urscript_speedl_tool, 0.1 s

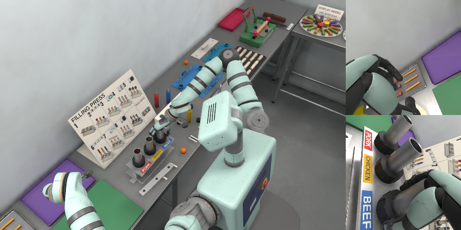R -59 1062 818, -2 100 0, -97 -2 -25, 55, tips 12 8 105, 20 77 106, 5 73 106. L -359 847 395, 0 100 0, 94 0 -35, 21, tips 14 -16 90, 14 -62 92, 5 -37 63. Base. Camera 1181, 0 75 67, 100 0 0

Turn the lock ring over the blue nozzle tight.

speedl(in_tool([-0.005, 0.003, -0.009, -0.02, -0.06, 1.94]), a=5) # right
rq_move(145) # right
set_thumb([0.000, 0.024, 0.001]) # right
set_index([0.000, 0.000, 0.000]) # right
set_middle([0.001, -0.013, 0.009]) # right
speedl(in_tool([0.000, 0.000, 0.000, 0.00, 0.00, 0.00]), a=5) # left
rq_move(190) # left
set_thumb([0.000, 0.000, 0.000]) # left
set_index([0.000, 0.000, 0.000]) # left
set_middle([0.000, 0.000, 0.000]) # left
set_base([0.000, 0.000, 0.00])
